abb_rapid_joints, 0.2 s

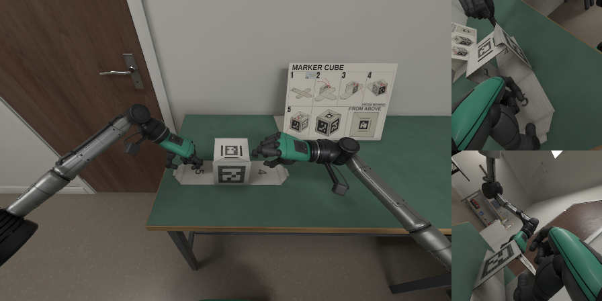R joints 30 43 -23 98 129 -64 -96, 486 -92 909, 25 75 -61, -19 66 73, 27, tips 16 17 106, 16 76 107, 6 43 74, -10 40 66, -22 39 59. L joints 58 40 -45 90 86 -83 -55, 516 138 832, -1 6 -100, 0 100 6, 27, tips 17 -18 106, 16 -76 107, 6 -44 75, -10 -40 67, -21 -39 60. Torso joints 206. Base. Head 0 34. Camera 163 0 1258, 72 0 -69, 0 -100 0
T_ROB_R: MoveAbsJ [30.2,43.0,-22.8,97.9,129.1,-64.0,-95.8], vmax, fine, tool0;
T_ROB_R: g_MoveTo 27.4;
T_ROB_R: Set_thumb [16.3,17.3,106.4];
T_ROB_R: Set_index [16.2,76.0,107.2];
T_ROB_R: Set_middle [6.2,43.5,74.1];
T_ROB_R: Set_ring [-10.0,40.3,66.0];
T_ROB_R: Set_little [-21.6,39.4,59.3];
T_ROB_L: MoveAbsJ [57.6,39.5,-45.1,89.7,85.9,-83.4,-54.7], vmax, fine, tool0;
T_ROB_L: g_MoveTo 27.2;
T_ROB_L: Set_thumb [16.6,-17.6,106.3];
T_ROB_L: Set_index [16.2,-75.9,107.1];
T_ROB_L: Set_middle [6.2,-43.7,74.7];
T_ROB_L: Set_ring [-9.9,-40.0,66.5];
T_ROB_L: Set_little [-21.3,-39.4,59.6];
Set_torso [206.2];
Set_base [0.0,0.0,0.0];
Set_head [0.1,33.9];

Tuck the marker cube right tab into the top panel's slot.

T_ROB_R: MoveAbsJ [31.6,40.7,-23.8,94.3,130.4,-68.3,-100.1], vmax, fine, tool0;
T_ROB_R: Set_thumb [16.2,17.1,106.3];
T_ROB_R: Set_index [15.9,76.1,107.2];
T_ROB_R: Set_middle [6.2,43.5,74.2];
T_ROB_R: Set_ring [-10.0,40.3,66.1];
T_ROB_R: Set_little [-21.3,39.4,59.4];
T_ROB_L: MoveAbsJ [57.5,38.9,-45.6,89.7,85.2,-83.1,-54.5], vmax, fine, tool0;
T_ROB_L: g_MoveTo 27.0;
T_ROB_L: Set_thumb [16.5,-17.5,106.1];
T_ROB_L: Set_index [16.1,-75.9,107.1];
T_ROB_L: Set_middle [5.4,-43.7,74.2];
T_ROB_L: Set_ring [-9.8,-40.6,66.1];
T_ROB_L: Set_little [-22.0,-38.6,60.2];
Set_head [0.2,33.9];
